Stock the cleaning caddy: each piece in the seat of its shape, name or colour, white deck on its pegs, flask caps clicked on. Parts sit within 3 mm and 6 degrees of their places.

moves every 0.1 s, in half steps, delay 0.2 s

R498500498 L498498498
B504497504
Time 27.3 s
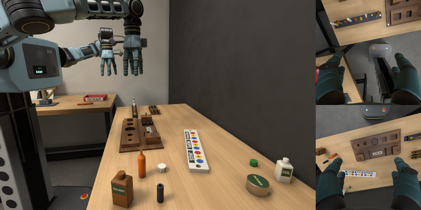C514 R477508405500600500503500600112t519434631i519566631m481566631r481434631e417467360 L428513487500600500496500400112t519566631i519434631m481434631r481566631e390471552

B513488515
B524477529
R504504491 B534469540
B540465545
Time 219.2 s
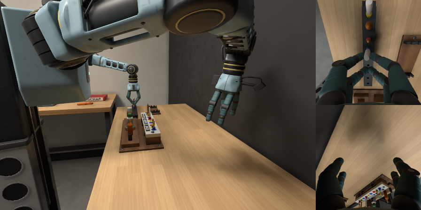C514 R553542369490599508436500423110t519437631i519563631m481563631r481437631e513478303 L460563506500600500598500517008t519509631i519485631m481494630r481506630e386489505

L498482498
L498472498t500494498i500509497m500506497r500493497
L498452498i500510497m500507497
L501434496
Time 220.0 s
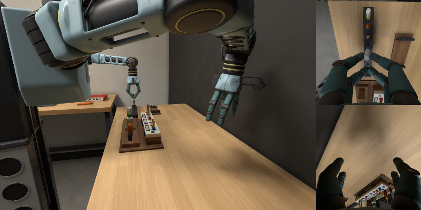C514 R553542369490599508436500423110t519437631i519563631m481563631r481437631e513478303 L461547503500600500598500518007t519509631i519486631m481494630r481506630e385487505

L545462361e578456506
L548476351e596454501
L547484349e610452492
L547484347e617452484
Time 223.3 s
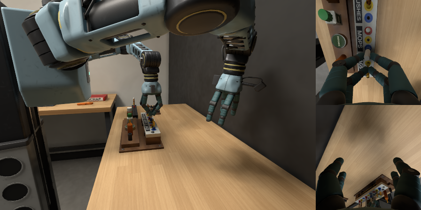C514 R554542368490599509436500423110t519437631i519563631m481563631r481437631e512479303 L494552410500600500598500517007t519509631i519486631m481494630r481506630e457474473

hold
hold
L498498502
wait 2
L496508501t500496499i500507498m500506498r500494498e502498498
L496516501t500499500i500499500m500499500r500499500
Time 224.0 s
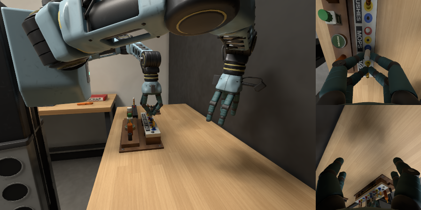C514 R554542368490599509436500423110t519437631i519563631m481563631r481437631e512479303 L494551410500600500598500517007t519509631i519486631m481494630r481506630e457474473

L496516501t500502500i500498500m500498500r500502500
L498508500t500504500i500496500m500496500r500504500
L498488500t500511500i500491500m500489500r500512500
L497468505m500489500r500512500
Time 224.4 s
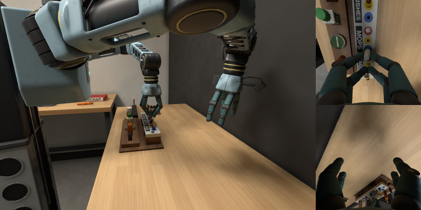C514 R554542368490599509436500423110t519437631i519563631m481563631r481437631e512478303 L494554410500600500598500517011t519511631i519483631m481492631r481508631e457474473

L490448524i500496499m500490500r500510500
L481440550i500501499
L466454592i500503500
L456472626
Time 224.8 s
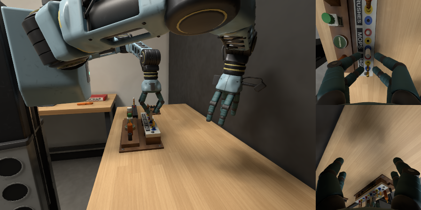C514 R554542368489599509436500423110t519437631i519563631m481563631r481437631e512478303 L493547414500600500598500517027t519521631i519477631m481481631r481519631e454471476

L448490648
L446498657
L444500657e369516585
L444500657e365520572
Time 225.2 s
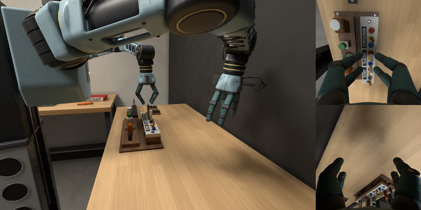C514 R554542369489599509436500423110t519437631i519563631m481563631r481437631e512478303 L486543436501600499598499517025t519521631i519479631m481480631r481520631e436470493

L444500657e362526558
L444500657e366534543
L444502657e369540530
L446502658e377544519
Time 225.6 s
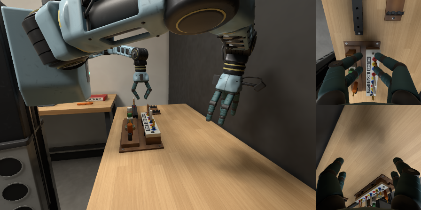C514 R554542368490599509436500423110t519437631i519563631m481563631r481437631e512478303 L477543462501600499598499517025t519521631i519480631m481480631r481520631e412475504

L446500658e392544508
L444502659e406538499
L444508657
L446520650
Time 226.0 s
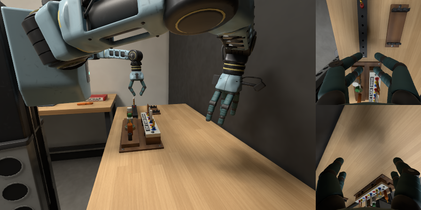C514 R553542369490599509436500423110t519437631i519563631m481563631r481437631e513478303 L467543492501600499598499517025t519521631i519480631m481480631r481520631e392482506

L456552622
L467582587
L481588550502500502500
L490572522
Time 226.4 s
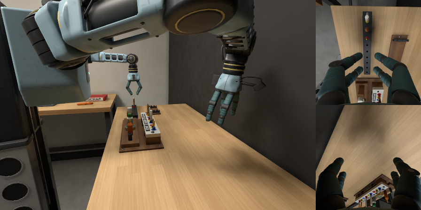C514 R553542369490599508436500423110t519437631i519563631m481563631r481437631e513478303 L460551510501600499598500517025t519521631i519480631m481480631r481520631e384487505

L495544507
hold
hold
hold
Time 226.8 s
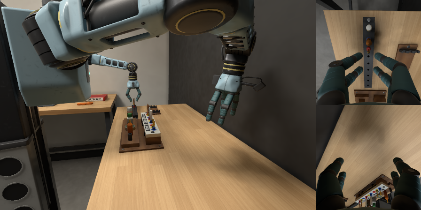C514 R554542369490599508436500423110t519437631i519563631m481563631r481437631e513478303 L459560514500600499598500517025t519521631i519480631m481480631r481520631e385488505

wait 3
L499498496
hold
hold
L498500498
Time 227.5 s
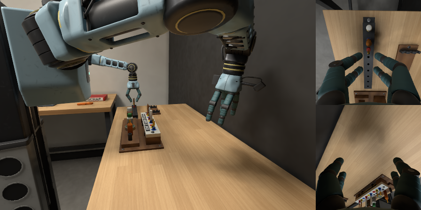C514 R553542369490599508436500423110t519437631i519563631m481563631r481437631e513478303 L459560513500600500598500517025t519521631i519480631m481480631r481520631e385488505

L498500498
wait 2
L498510498t500494500i500505500m500504501r500496501
L498520498
L500528498t500494500i500506500m500504500r500495500
L500530498t500494500i500506500m500506500r500494500
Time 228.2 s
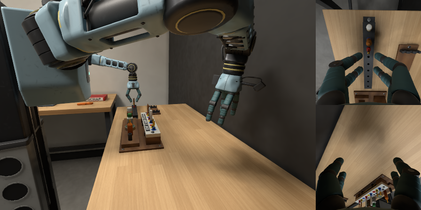C514 R553542369490599508436500423110t519437631i519563631m481563631r481437631e513478303 L459562513500600500598500517018t519517631i519482631m481482631r481518631e385488505

L498524498t500494500i500505500m500506500r500494500
L498516498t500494500i500506500r500494500
Lt500494500i500506500m500506500r500494500
Lt500494500i500506500m500506500r500494500
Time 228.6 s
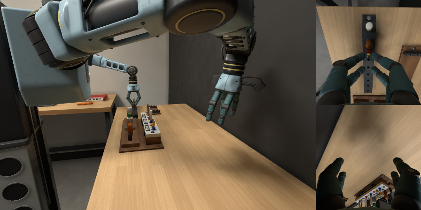C514 R554542369490599508436500423110t519437631i519563631m481563631r481437631e513478303 L459566513500600499598500517007t519511631i519488631m481487631r481512631e386489505

Lt500499500i500500499m500506500r500494500
Lt500497498i500503498m500502499r500498499
Lt500494497i500509496m500505497r500495497
Lt500491496i500514495m500510495r500490495
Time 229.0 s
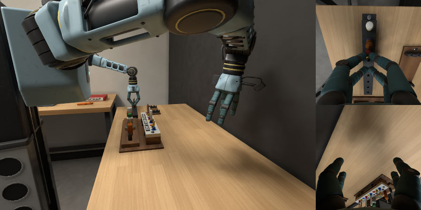C514 R553542369490599508436500423110t519437631i519563631m481563631r481437631e513478303 L459566513500600500598500517003t519508632i519489632m481492632r481507632e386489505

Lt500490496i500517493m500512494r500488494
Li500516493
L500496498
L500492498t500493497i500511495m500507496r500493496
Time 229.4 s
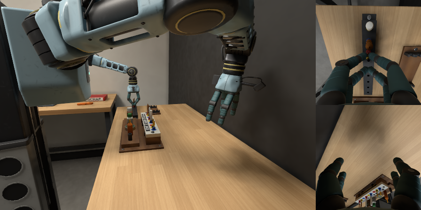C514 R553542369490599508436500423110t519437631i519563631m481563631r481437631e513478303 L459567513500600500598500517000t519507631i519491631m481494630r481505630e386489505

L500482498t500495498i500508497m500504498r500496498
L498472498
L499452494
L503436485
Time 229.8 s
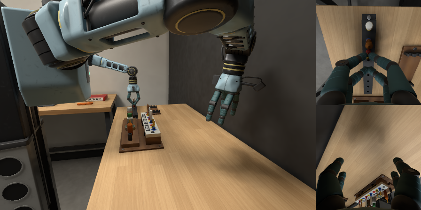C514 R553542369490599508436500423110t519437631i519563631m481563631r481437631e513478303 L459565513500600500598500517001t519507631i519490632m481493630r481506630e385489505

L514424453
L525424416i500510496m500505498r500494498
L535436382t500494497i500511495m500507497r500493497
L542452362t500493497i500513494m500508496r500492496e560466507
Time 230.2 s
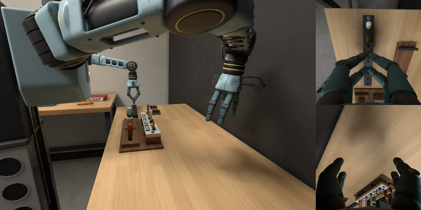C514 R553542369490599508436500423110t519437631i519563631m481563631r481437631e513478303 L460555509500600500598500517001t519507631i519490632m481493630r481506630e385487505

L544464352t500492497i500514494m500509496r500491496e576460506
L545468349t500491496i500515493m500511495r500490495e592454501
L545470347r500489495e605454495
L545470347e615452485
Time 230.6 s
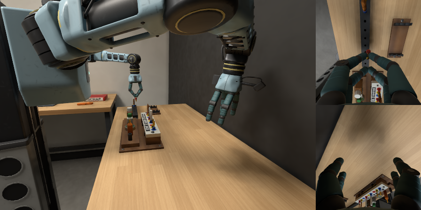C514 R554542369490599508436500423110t519437631i519563631m481563631r481437631e513478304 L468546487500600501598500517001t519507631i519491631m481493630r481505630e396481506

L545470347i500515493e620452476
L545470347e625454463
L545470347e627458450
L545470347e626460436
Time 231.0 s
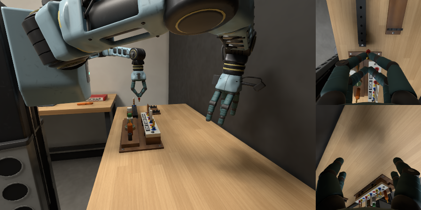C514 R554542369490599508436500423110t519437631i519563631m481563631r481437631e513478303 L477540458500600501598500517000t519507631i519491631m481494630r481505630e416473503

L545470347
L545470347
L545470347
L543476348
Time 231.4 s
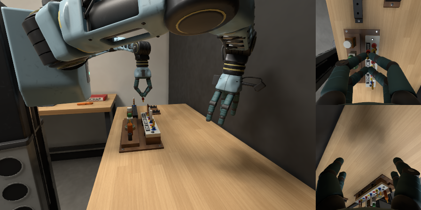C514 R554542368490599508436500423110t519437631i519563631m481563631r481437631e513478303 L484536436500600501598500517000t519507631i519491631m481494630r481505630e437466491

L540502356
L537536371
L526576410
L513602449e544542451
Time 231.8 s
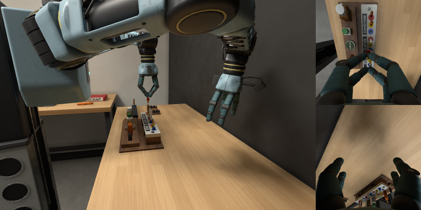C514 R554542368490599508436500423110t519437631i519563631m481563631r481437631e512478303 L492534412499600501598501517000t519507631i519491631m481494630r481505630e454465473

L503596481
L499574496
L498544500
hold
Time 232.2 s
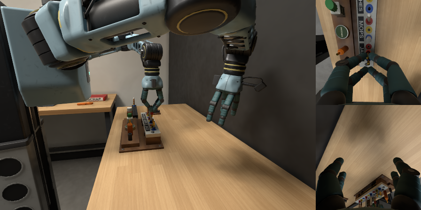C514 R554542368490599509436500423110t519437631i519563631m481563631r481437631e513478303 L495549403499600500598501517000t519507631i519491631m481494630r481505630e460472467

Lt500494498i500511495m500507497r500493497
Lt500496499i500508497m500504499r500496499
Lr500496498
Lt500495498
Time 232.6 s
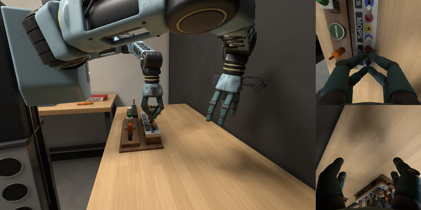C514 R554542368490599509436500423110t519437631i519563631m481563631r481437631e512478303 L495553403500600500598500517001t519508632i519491631m481493630r481506631e460473466

hold
hold
L496498503
hold
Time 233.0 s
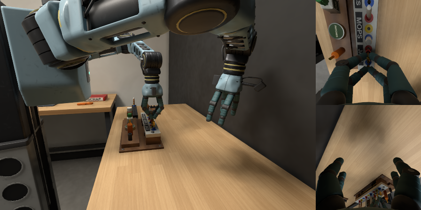C514 R554542368490599509436500423110t519437631i519563631m481563631r481437631e513478303 L495553403500600500598500517001t519508632i519490632m481493631r481506630e460473466

hold
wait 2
L498502502
L499506504
L499510504
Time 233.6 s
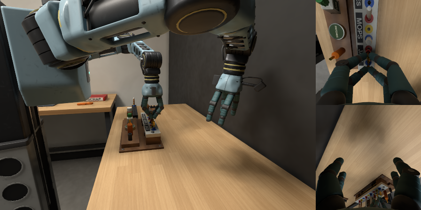C514 R554542368490599509436500423110t519437631i519563631m481563631r481437631e513478303 L495553403500600500598500517001t519508632i519490632m481493631r481506630e460473467

L498510502
L498510500
L498508500
hold
